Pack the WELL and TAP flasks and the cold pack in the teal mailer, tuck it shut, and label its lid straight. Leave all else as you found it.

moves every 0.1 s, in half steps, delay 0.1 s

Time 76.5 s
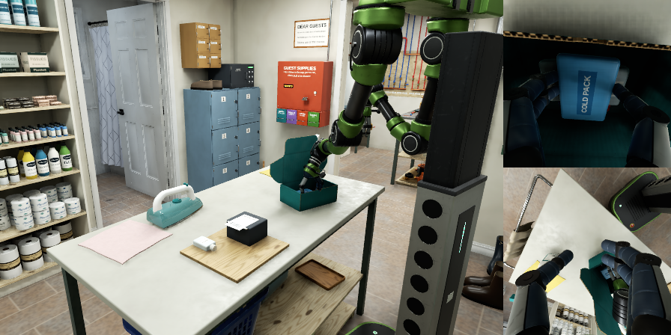C518 R642590679500600500504500400040t500471646i512528646m488528646e675584599 L573660644500600499414500449075t500545645i512453647m488453647e590569573

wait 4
L498500498
hold
hold
hold
Lt500489499i500509500m500510500
Lt500496500i500503500m500503500
Lt500501500i500499500m500499500
Lt500502500i500498500m500498500
Lt500503500i500497500m500497500
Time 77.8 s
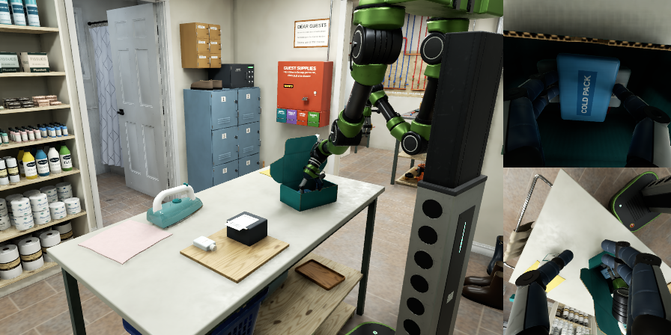C518 R642590679500600500504500400040t500471646i512528646m488528646e675584599 L573660644500600500414500449079t500547645i512451647m488451647e590569573

Lt500504500i500496500m500496500
Lt500507500i500495500m500495500
Li500498500m500497500
Li500499500m500499500
hold
hold
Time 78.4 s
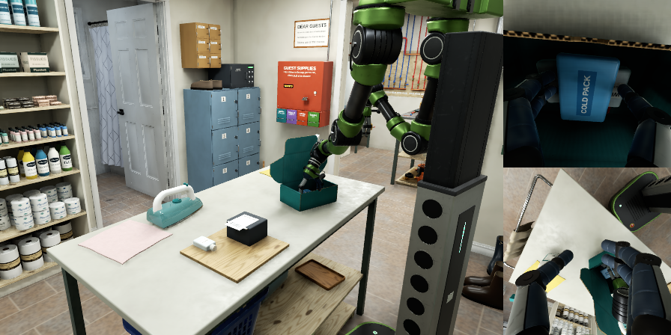C518 R642590679500600500504500400040t500471646i512528646m488528646e675584599 L573660644500600500414500449090t500554645i512447647m488447647e590569573

hold
L500494496
L500480496
L500462496
L500444498
L498432498
L494420497503506494500
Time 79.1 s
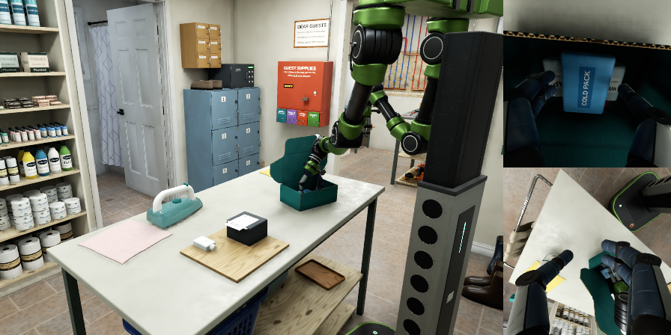C518 R642590679500600500504500400040t500471646i512528646m488528646e675584599 L573652644500600500414500449090t500554645i512447647m488447647e591571570

L484412496507514487500
L463406492516530475500
L441406484525546468500
L424406473533558471500
R492500495502500502500 L415408462538562482500
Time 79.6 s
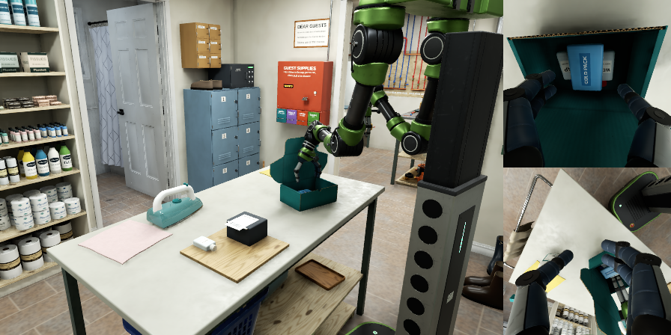C518 R642590679500600500504500400040t500471646i512528646m488528646e675584599 L565634643517598510406520471090t500554645i512447647m488447647e586578557

R460516496509498509500 L412410451541562496500
R422536495518496518500 L413414445539560510500
R392552496524492526500 L415416444538560522500
R380556495525490533500 L413420447537558532500
R378558496525488537500 L408426455538560542500
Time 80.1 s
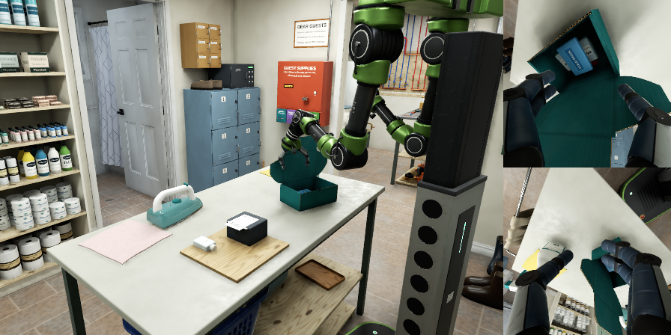C518 R627597679488599510507511401040t500471646i512528646m488528646e677585593 L547616633520594527403516519090t500554645i512447647m488447647e585583537

R378558496522486538500 L402436471537562552500
R380560497520486540500 L403462505535560556500
R386556497516484540500 L410488534529554553500
R420540496511488529500 L436502538521536536500
R456520498
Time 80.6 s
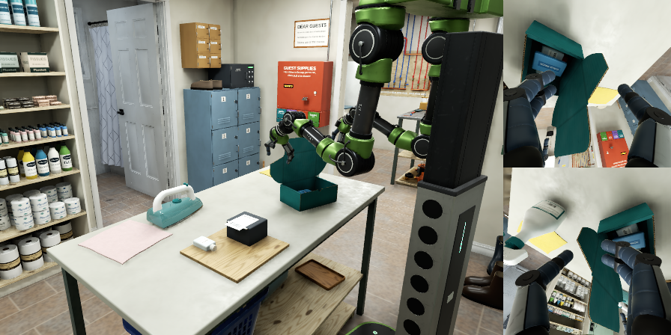C518 R603608679463591520512526404040t500471646i512528646m488528646e680585588 L528609634503590543420476555090t500554645i512447647m488447647e586584530

L489502509505506507500
hold
L502500496
R502498498
hold
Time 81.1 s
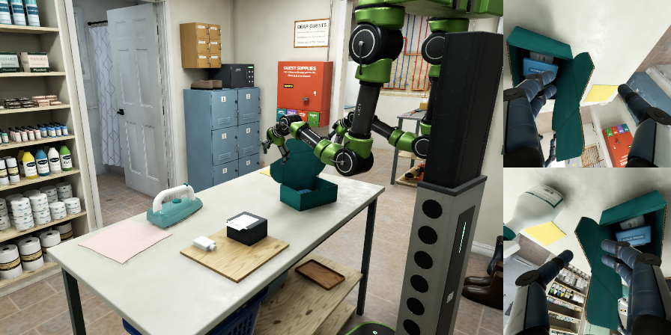C518 R601609679460589521512528405040t500471646i512528646m488528646e681585587 L527609635502589545422473556090t500554645i512447647m488447647e586584530

hold
R500500502 L502500500
R500500502 L504500500
hold
hold
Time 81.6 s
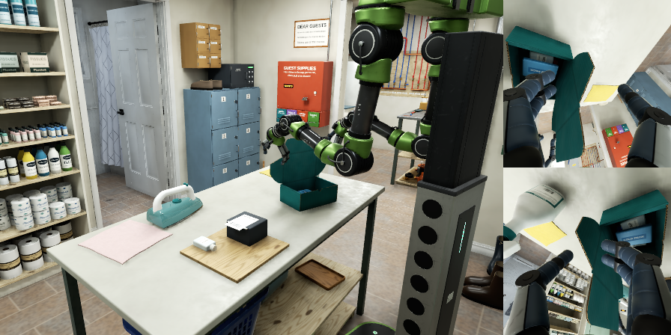C518 R601609680460589521512527405040t500471646i512528646m488528646e680585588 L527609636502589545422473556090t500554645i512447647m488447647e586584530

hold
hold
R498506502t500505500i500495500m500495500 L502506502t500491500i500508500m500508500
R496514504 L503514506t500488500i500511500m500512500
R493520505500498502500 L503520508t500488500i500511500m500512500
R493520505t500505498i500497499m500497499 L505522509t500488500i500512500m500512500
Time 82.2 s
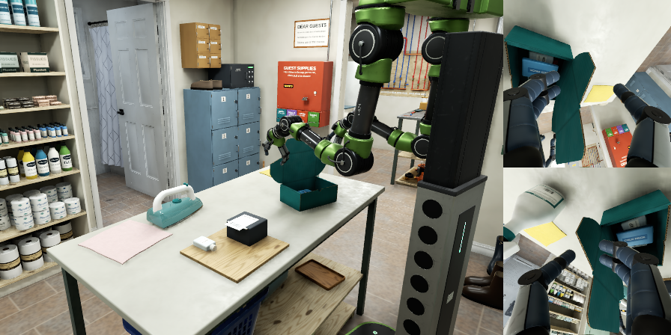C518 R600611680460589521512528405032t500475646i512524646m488524646e680585588 L527611637502589545422473556070t500544645i512456647m488457647e586584530

R493520507t500501500i500501500m500501500 L505520509500498502500t500488500i500512500m500512500
R493520505i500499500m500499500 L505520509t500488500i500512500m500512500
R493520505t500498501 L503520508t500488500i500512500m500512500
R494520503500498500500 L503520510t500498500i500502500m500502500
R491518505 L501520510t500494499i500505499m500505499
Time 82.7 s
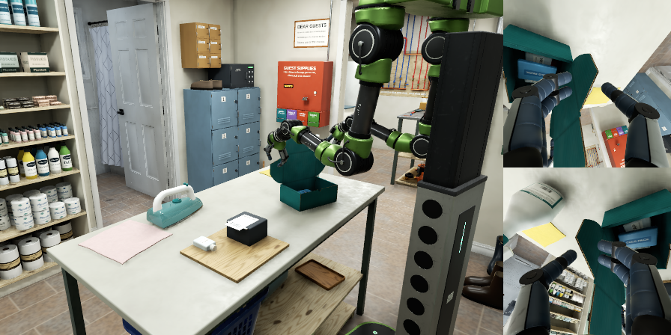C518 R598616682459589520513527405030t500476646i512523646m488523646e679585589 L528616639501589545422472556039t500528645i512472647m488472647e586584531

R492520503 L501518508t500499500i500502500m500501500
R492518503 L501518508t500494499i500505499m500505499
R492518503 L503518508t500498500i500503500m500502500
R494518501 L503518508t500497500m500502500
R494516501 L501516506t500493498i500506499m500505499
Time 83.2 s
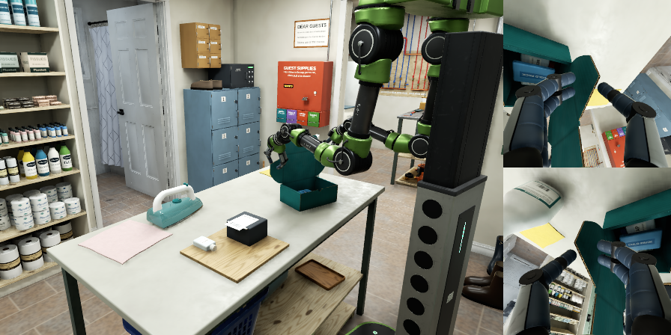C518 R596620683459589520513527405030t500476646i512523646m488523646e678585590 L528620641501589545422472556031t500524645i512476646m488475646e586584532

R496512500 L502510504t500499500i500501500m500501500
Lt500496499i500504499m500504499
Lt500504502i500499501m500499501
hold
Lt500504501
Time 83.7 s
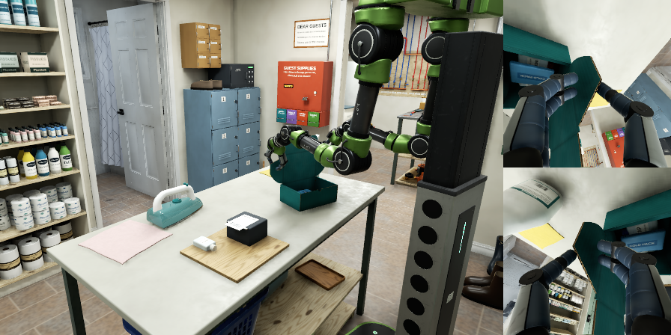C518 R596621683459589520513527405030t500476646i512523646m488523646e678585591 L528621642501589545422472556028t500523645i512478647m488477646e586584532

L500500498i500499500
hold
hold
R502498498
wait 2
Rt500505500i500496501m500496501 L502498498t500495500i500505500m500505500
hold
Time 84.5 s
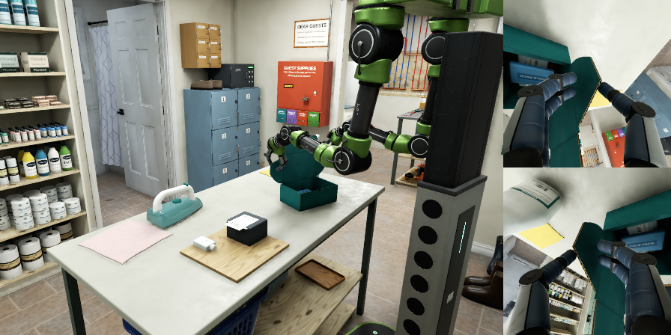C518 R596621683459589520513527405028t500477646i512522646m488522646e678585591 L528622642501589545422472556029t500523645i512478647m488478647e586584533

Rt500505500i500495500m500495500 Lt500495500i500505500m500505500
Rt500505500i500494500m500494500 Lt500495500i500505500m500505500
Rt500505500i500494500m500494500 Lt500495500i500505500m500505500
Rt500505500i500494500m500494500 Lt500495500i500505500m500505500
Rt500505500i500494500m500494500 Lt500495500i500505500m500505500
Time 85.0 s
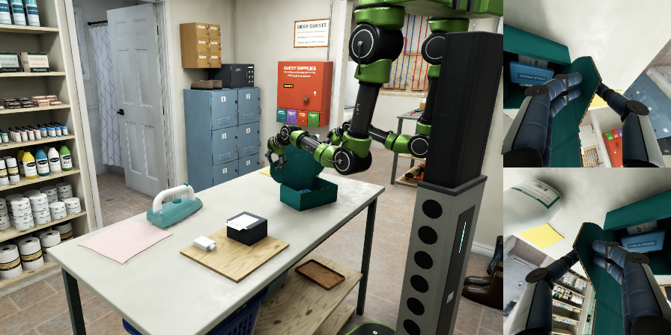C518 R596621683459589520513527405012t500485646i512514647m488514647e678585591 L528621642501589545422472556013t500515645i512486647m488486647e586584533

Rt500505500i500494500m500494500 Lt500495500i500505500m500505500
Rt500505500i500494500m500499500 Lt500495500i500505500m500505500
Rt500501500i500494500 Lt500500499i500505500m500503500
Rt500505497i500496498m500493497 Lt500501500i500506500m500501500
Rt500513493i500491495m500485494 Lt500494498i500503499m500505498
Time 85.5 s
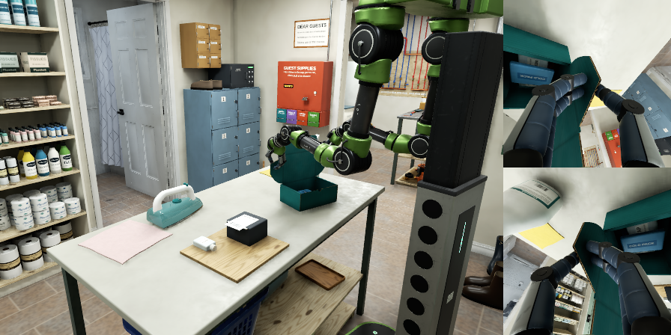C518 R596621683459589520513527405003t500489646i512506647m488512647e678585591 L528621642501589545422472556005t500513646i512493647m488489647e586584533

Rt500521488i500486492m500480491 Lt500484493i500508495m500511495
Rt500522488i500485492m500479490 Lt500477488i500513492m500518492
R503496494498508500500 L504498496498492498500t500477487i500515491m500520490
R503496488492522499500m500481491 L509498493497478494500t500479488i500515492
R504496482488534499500 L513496489493466489500t500480489
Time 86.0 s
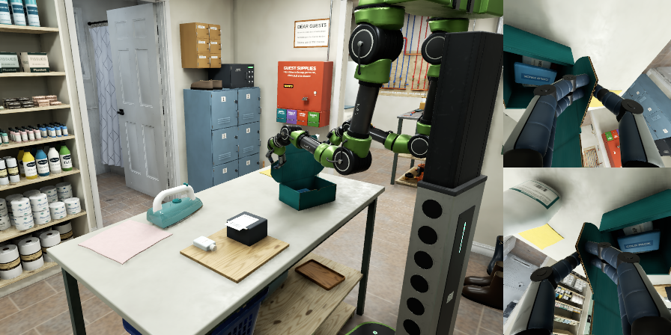C518 R596621683460589520510526404000t500491644i512505645m488509646e678585591 L528622641500590544419474553000t500508644i512495645m488490646e586584533

R504496480486542499500t500520489 L515496487493458487500
R504496478484544498500 L517496488491456485500
R502496478484546500500 L517498488493454485500
R500496476484546500500 L519496488493454485500
R498496474484544502500 L521496488495454485500
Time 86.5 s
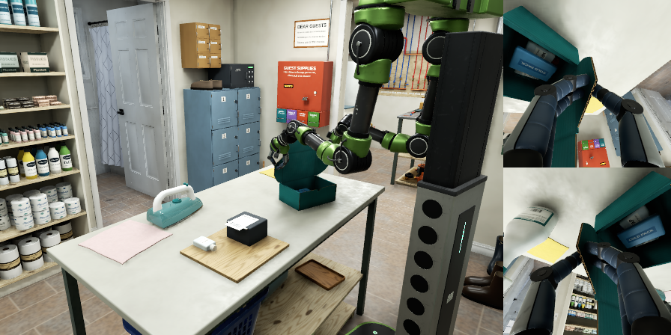C518 R597621679466592521481515403000t500492644i512504645m488509647e676584592 L531622639497592539405485528000t500508644i512496645m488490646e586584534

R498498474484544502500 L525496490496456484500
R497498472482544504500 L527498491496456482500
R495498471481544506500 L527498493498456480500
R493498473481544508500 L527498495498456480500
R491498473481542508500 L528498497500458480500
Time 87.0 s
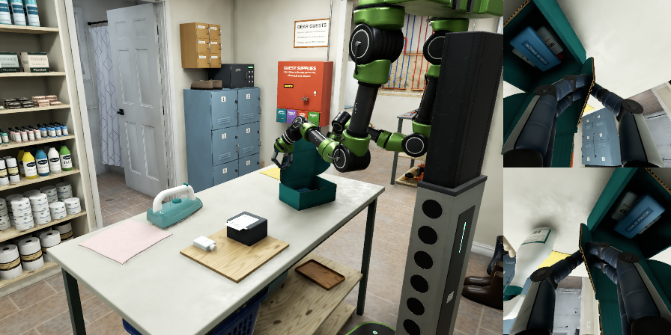C518 R596621674469593519451502413000t500492643i512505645m488508646e672584595 L536621637497593536400498497000t500508644i512495645m488491646e586583538

R488498475481542510500 L528498499500458480500
R486498475483542510500 L530498501502458478500
R484498474483542512500 L528498503504458478500
R482498476485542513500 L528498505506458480500
R482498478487542515500t500518491i500484491 L527498507508458483500
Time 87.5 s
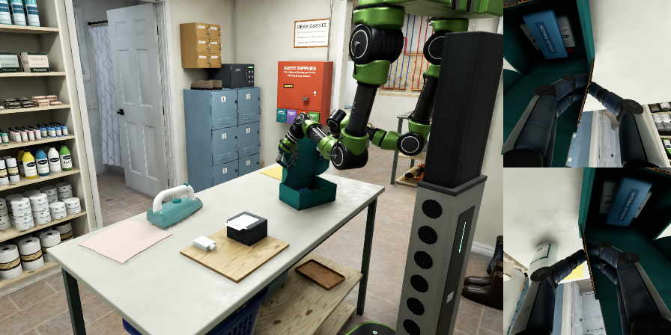C518 R593621669468593518428488432000t500492643i512506646m488507646e667583597 L542621638499593537406512467000t500507643i512495645m488492646e585582542

R484502478493540515500 L527502507509460485500
R486504477496534518500 L526504502513464487500t500482491i500516492m500519490
R493510473504526520500 L525510494519472492500
R501516470510518523500 L526516484524482498500
R511524465518508526500 L527524474532492505500
